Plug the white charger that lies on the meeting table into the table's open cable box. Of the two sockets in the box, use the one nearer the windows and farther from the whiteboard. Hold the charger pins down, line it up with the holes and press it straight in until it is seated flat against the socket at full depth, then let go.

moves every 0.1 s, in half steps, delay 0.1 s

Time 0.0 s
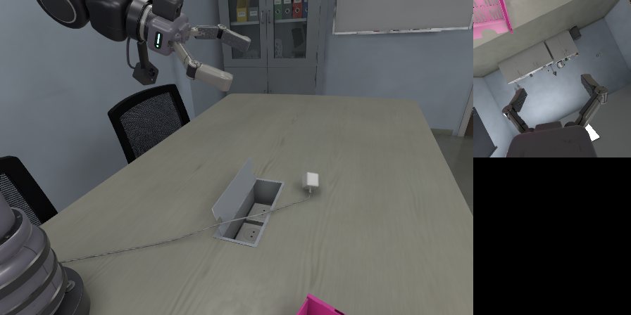C527 R499514336590542489522477595092

hold
R503506505501502502500
R509512513503504505500
R520526525507510510500
R531542539510516515500
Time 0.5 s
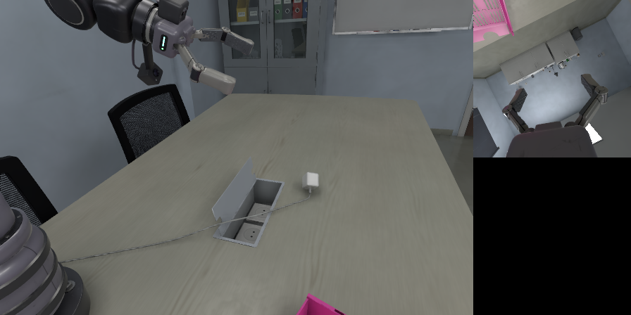C527 R500515337589545488525476594092

R538554549512522518500
R540558552515526521500
R540562552517528522500
R540564552519530524500
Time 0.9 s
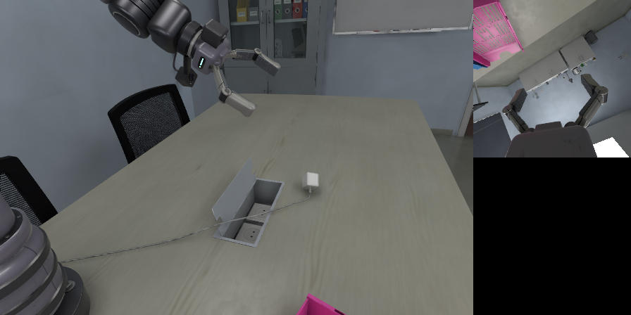C527 R508527347578558479544473586092

R538564552521532524500
R538564552525534526500
R538564552528532527500
R538566552531532527500
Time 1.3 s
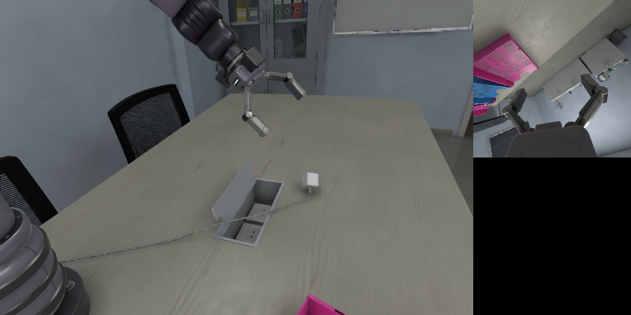C527 R516540358560575473567471569092

R537566550536532528500
R535566548539532529500
R537566550544530528500
R535568551546528529500
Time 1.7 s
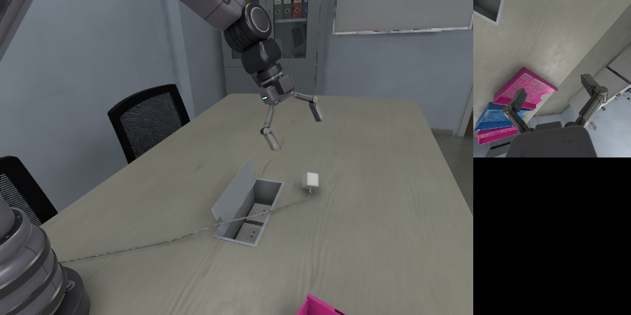C527 R523554369537591483586473544092

R534566550550526527500
R532568551554524526500
R532568551556522525500
R531566549556522522480
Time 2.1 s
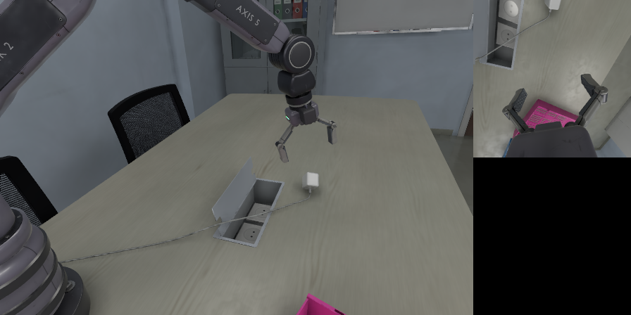C527 R530568380518598513596480519092

R529566550558522521500
R528568551558520518500
R528568551557520517500
R526568552558522514500
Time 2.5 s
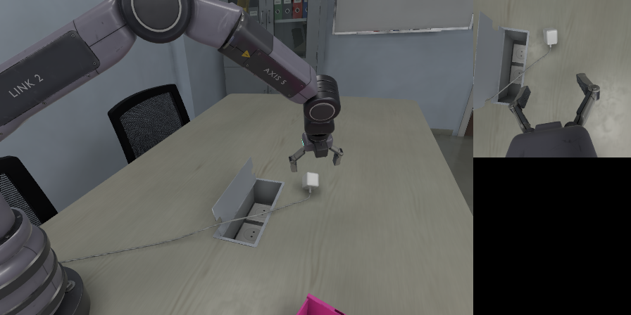C527 R536582391508587549600491498077

R523564552550522509500
R519560550538516506500
R514548541522510504500
R508534529
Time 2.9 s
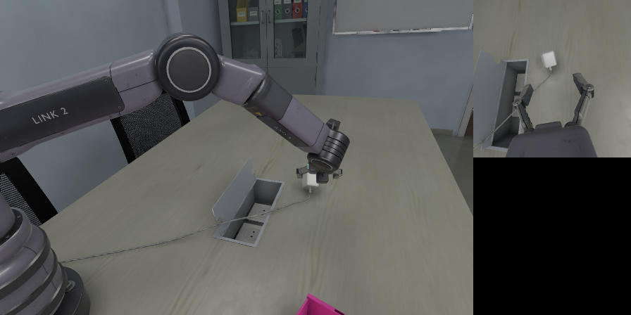C527 R541595401511568573599501484072

R502518518
hold
hold
R501500502
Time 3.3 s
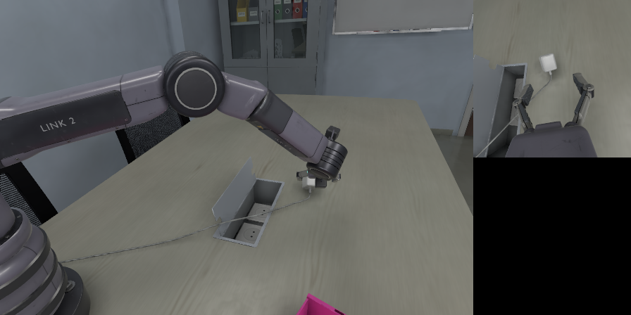C527 R541598405511567574599502483072

R499506513500498500500
R494514526500496500500
R492526542502492499500
R496534554503492501500
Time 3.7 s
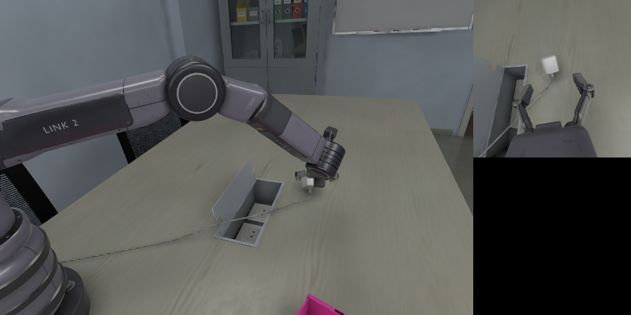C527 R541600408510566574599502485072

R497540556501494502500
R501538550500498500500
R504534541
R504528534
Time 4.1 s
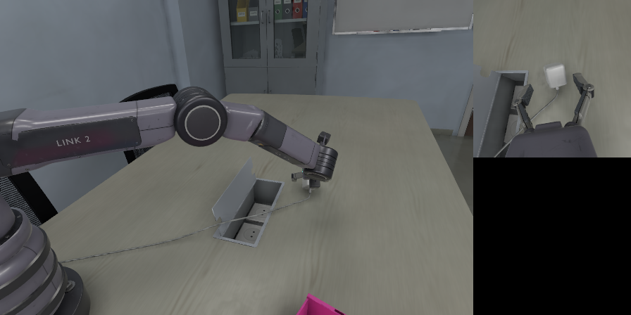C527 R540608419507566575599502489072

R502520525
R501514519
R501508509
hold
